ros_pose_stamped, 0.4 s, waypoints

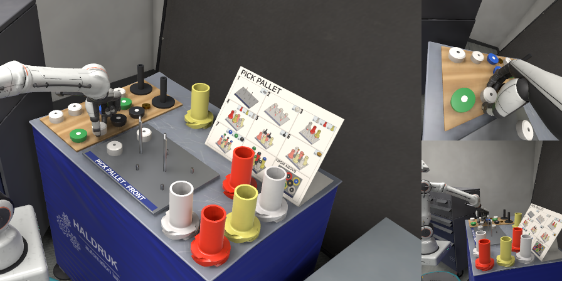R 454 342 36, 0 0 -100, 37 93 1, 49, tips 22 30 177, 34 99 178, 9 101 178, -14 57 94, -30 55 84. Base. Camera 166 -1123 1053, 36 72 -59, 91 -41 6
pose: {position: {x: 0.4543, y: 0.3416, z: 0.0360}, orientation: {x: 0.186, y: 0.983, z: 0.003, w: 0.001}}
gripper: {position: 0.0489}
thumb: {thumb_x: 0.0216, thumb_y: 0.0302, thumb_z: 0.1767}
index: {index_x: 0.0340, index_y: 0.0994, index_z: 0.1781}
middle: {middle_x: 0.0086, middle_y: 0.1015, middle_z: 0.1776}
ring: {ring_x: -0.0142, ring_y: 0.0574, ring_z: 0.0937}
little: {little_x: -0.0302, little_y: 0.0554, little_z: 0.0844}
base: {forward: 0.0000, left: 0.0000, turn_left: 0.000}

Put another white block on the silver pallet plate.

pose: {position: {x: 0.4548, y: 0.3413, z: 0.0344}, orientation: {x: 0.186, y: 0.983, z: 0.003, w: 0.002}}
gripper: {position: 0.0301}
thumb: {thumb_x: 0.0226, thumb_y: 0.0456, thumb_z: 0.1740}
index: {index_x: 0.0333, index_y: 0.0917, index_z: 0.1764}
middle: {middle_x: 0.0086, middle_y: 0.0936, middle_z: 0.1759}
ring: {ring_x: -0.0142, ring_y: 0.0574, ring_z: 0.0917}
little: {little_x: -0.0302, little_y: 0.0553, little_z: 0.0824}
